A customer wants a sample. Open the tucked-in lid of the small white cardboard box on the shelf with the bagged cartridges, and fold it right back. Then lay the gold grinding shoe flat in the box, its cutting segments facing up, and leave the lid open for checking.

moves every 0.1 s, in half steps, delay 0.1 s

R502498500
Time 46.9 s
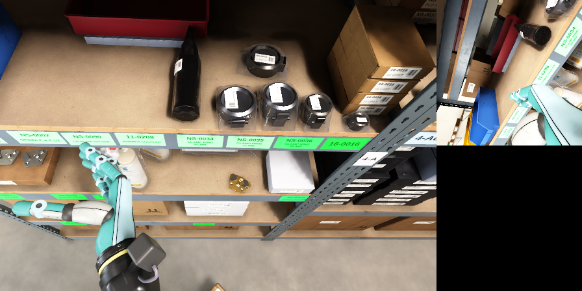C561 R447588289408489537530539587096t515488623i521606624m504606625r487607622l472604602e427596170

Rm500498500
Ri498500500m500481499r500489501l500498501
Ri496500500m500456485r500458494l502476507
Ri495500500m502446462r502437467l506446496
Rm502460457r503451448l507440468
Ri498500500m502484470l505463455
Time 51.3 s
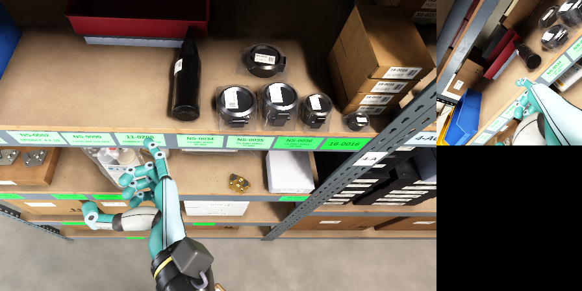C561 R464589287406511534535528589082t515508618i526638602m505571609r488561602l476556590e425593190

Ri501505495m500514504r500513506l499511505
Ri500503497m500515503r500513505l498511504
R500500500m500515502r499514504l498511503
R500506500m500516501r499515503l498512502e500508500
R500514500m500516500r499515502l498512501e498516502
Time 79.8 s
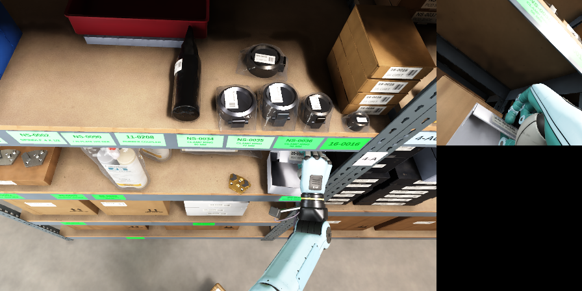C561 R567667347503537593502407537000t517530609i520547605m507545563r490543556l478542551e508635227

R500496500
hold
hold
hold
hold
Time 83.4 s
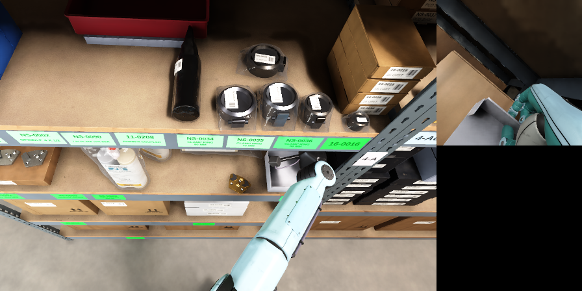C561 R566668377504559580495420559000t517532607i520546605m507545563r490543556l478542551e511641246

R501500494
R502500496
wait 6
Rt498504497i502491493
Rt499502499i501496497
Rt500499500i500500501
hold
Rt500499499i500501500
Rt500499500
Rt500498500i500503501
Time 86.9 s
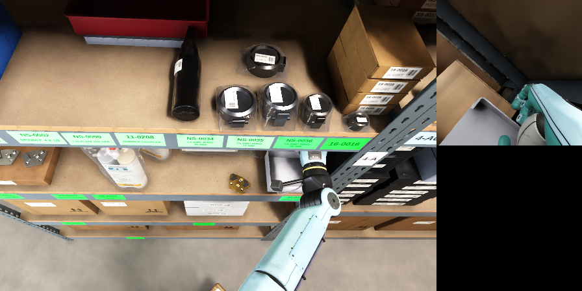C561 R565666356506561579497421561030t516516607i516578608m507543575r490540567l479539559e507635227

R443524415469522511500
R438530420465526512500
R441530431467524511500
R448528445473522509500
R453526454475520509500e469502451
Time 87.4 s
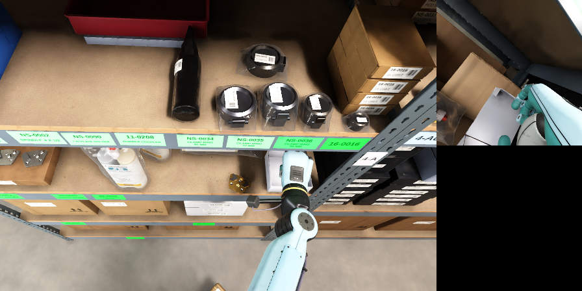C561 R553673339512578561515437576030t516516607i516578608m507543575r490540567l479539559e500634203

R454528464479518508500e457502470
R453532472479518508500e446502487
R452538479479516508500
R450542485479516508500
R445550489479516508500e434504519
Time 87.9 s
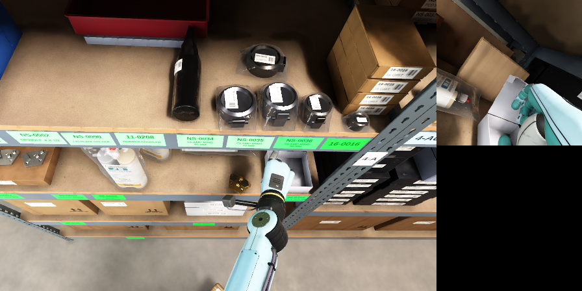C561 R542681332515587546529451582030t516516607i516578608m507543575r490540567l479539559e488634200

R439558496477518508500e434506527
R436562500477518508500e437508530
R434566505477518508500e443510534
R438562504479518508500e461506530
R450548503484514506500e482502520
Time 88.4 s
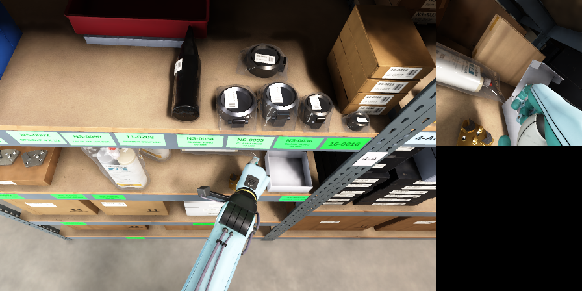C561 R528695332514595529543468585030t516516607i516578608m507543575r490540567l479539559e475636206

R470528501490508503500e497500510
R486512501494504503500e505500506
Re504500502
hold
R500498498
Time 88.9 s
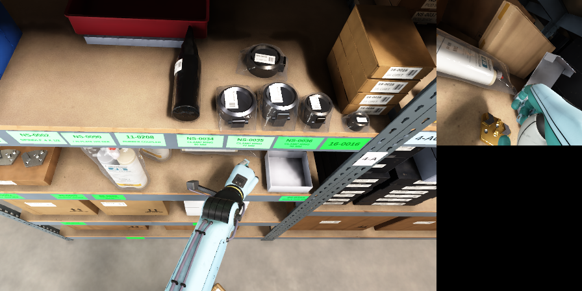C561 R524699332513596523547473584030t516516607i516578608m507543575r490540567l479539559e475636208

hold
R500500498
R502502500498500502500
R504508504492500505500e529494509
R509516507487500507500e552490519
R511524513481502510500e573488529
R514530515477502512500e588490537
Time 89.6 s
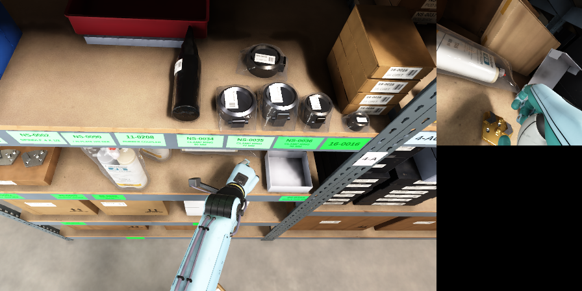C561 R525702333510598516548481586030t516516607i516578608m507543575r490540567l479539559e483634211

R514532515477502514500
R511534511479500512500
R507530507485500510500
R504524504490500505500
R500520500494500503500
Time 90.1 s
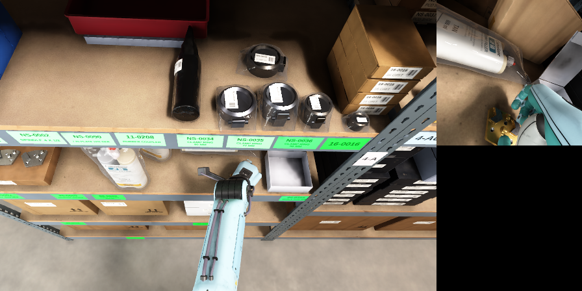C561 R526710336501600502550497587030t516516607i516578608m507543575r490540567l479539559e498634218

R500516498494500503500
R500512498
hold
Rt500499500
hold
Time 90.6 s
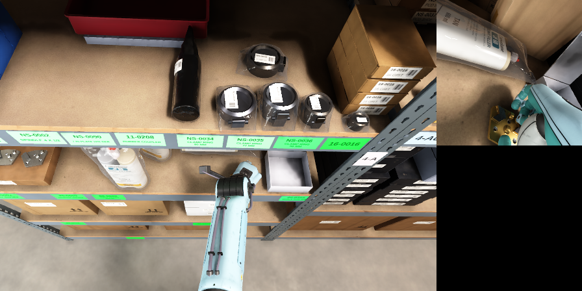C561 R526711336500600499550501587029t516517607i516578608m507543575r490540567l479539559e500634219

hold
Rt501500500i500499500
Rt501504500i501496500
Rt501505500i501495500
R502506498t501505500i501495500
Ri500495500
Rt501503500i500495500
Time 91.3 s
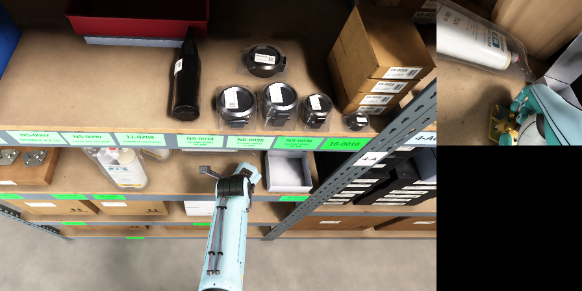C561 R526712335500600499550501587023t516520606i517572608m507543575r490540567l479539559e500634219

Rt501503500i500500499
hold
Rt501502501
Rt501504501
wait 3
Rt501501501
Rt500500501i500498500m499500499r500500499
Rt500503500i500495499m500500497r500500497l500500498
Rt500506499i501492498
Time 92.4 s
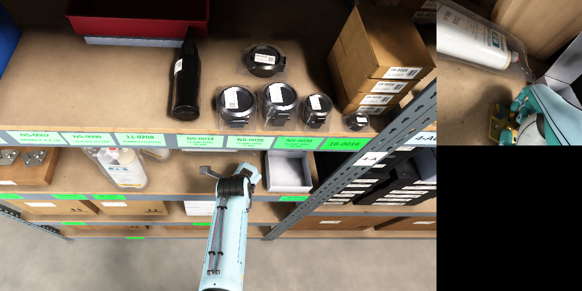C561 R526712336500600499550501587019t517524605i517572607m506543573r490540566l479540559e500634219

Rm500500497r500500497l500500497
Rt501507499i501492498m500500497r500500497
Rm500500497r500500497l501501498
Rm500500497r500500497l501501498
Rm500500497r500500497l500501498
hold
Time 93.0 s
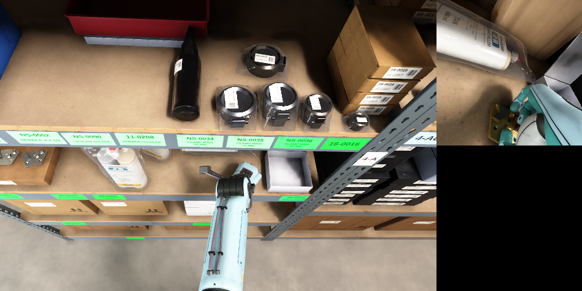C561 R526712336500600499550500587018t517525605i517572608m506543568r490540561l479541555e500634219

Rm500500497r500501497l500500498
hold
Rm500501497l500501498
hold
Rt501506499r500501499l500501499
hold
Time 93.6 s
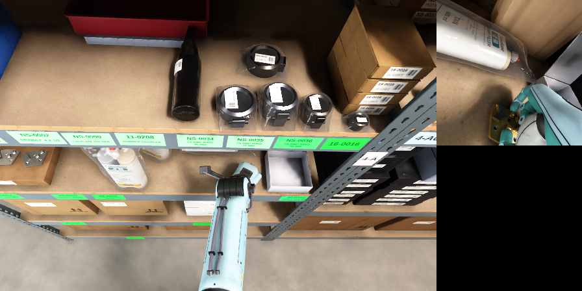C561 R526712336500600499550500587019t517525605i517572608m506544563r490541557l478542551e500634219

R500498498
R500490496i501492497r499501499
R500476496504500500500
R498462498506500497500
R498446500513500493500t500508498i501492497r500501500
R498434500521500488500e462498466
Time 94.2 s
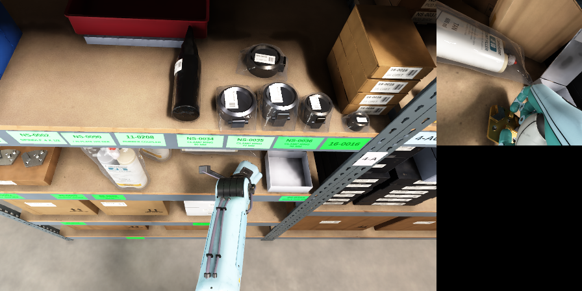C561 R526707336502600503550497587019t517524606i517571608m506545563r490542556l478542551e497634217

R506424499528498483500e461498456
R518416502532496481500e467500453
R551430505529490485500
R587456509517484492500
R616482513506478497500
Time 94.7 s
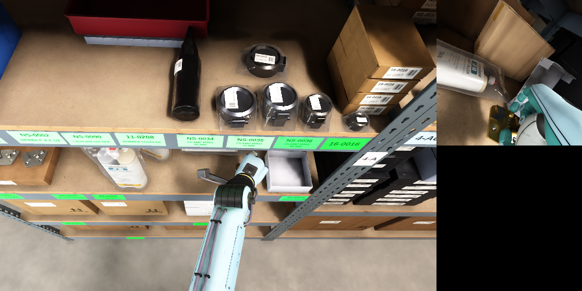C561 R537692338511597523542475587019t517525607i517571608m506544563r490543556l478542551e492634210

R628492515500476500500
R628500515496474500500
R626504516494476503500
R598522514488480503500
R563546512480488506500
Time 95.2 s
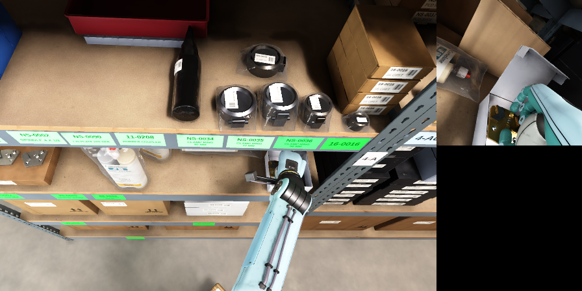C561 R561694342506598520528479594019t517525607i517571608m506544563r490543556l478542551e506635222

R527560509475494507500
R511562507475498507500
R502552504479500506500
R500538500486500503500
R500526498492500503500
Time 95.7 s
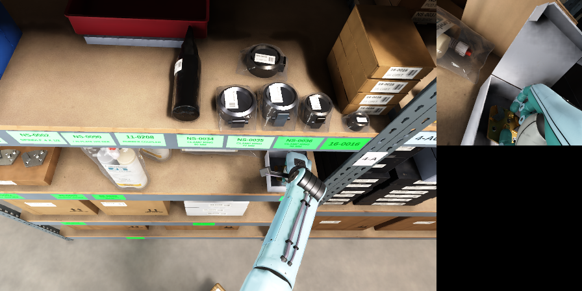C561 R564706343501600504526496597018t517525607i517571608m506544563r490543556l478542551e514637232

R500520498494500501500
R500518498494500501500
R500514498
R502510498
hold
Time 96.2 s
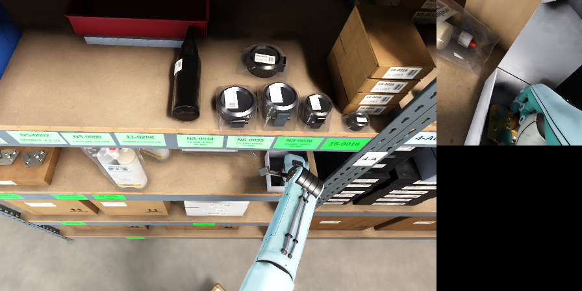C561 R564710343501600500526500597018t517525606i517570607m506544563r490543556l478542551e515638234

R500504498
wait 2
R500504498t500505498i501495499
Rt500501500i500499500
Rt500499500i500501500
R500504498498500502500
Rt500499500i500501500
Rt500498500i500502500
R500504496500500500500t499495501i499505501
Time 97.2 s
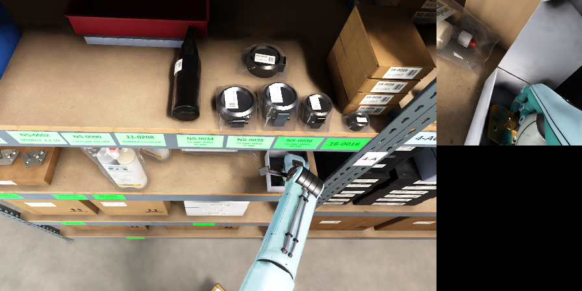C561 R564711343500600499526501597020t517524605i517572606m506544563r490543556l478542551e515638234

Rt497491502i498509502m500499504r500499502l501498502
Rt497487505i498508504m500500506r500498506l500499503
Rt498487505m500500506r500500505l500498505
Rt500487504i500501502m500500506r500499503
Rt500488504m500499505r500500502l500500503
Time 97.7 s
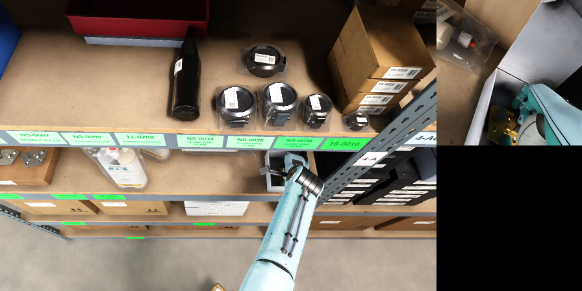C561 R564710343500600499526501597032t514516608i515581611m506544570r490541562l478540556e515638234

Rt500488503r500500502l501500502
R500510496t501489503m500500502r500500502
Rt501489503r500500502l500500501
Rr500500502l500500501
R500510496r500500502
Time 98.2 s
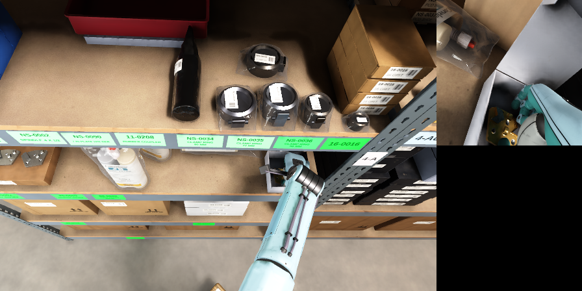C561 R564710343500600499526501597034t515513610i516580611m506543574r490541564l478540558e515638234

R500502496t500489503i499502501r500499501
R499488494r500499501l501499501
R499470494504500500500t500490502
R499448494510500499500t500492501i500503500
R499426492520500500500t500497499i500502499
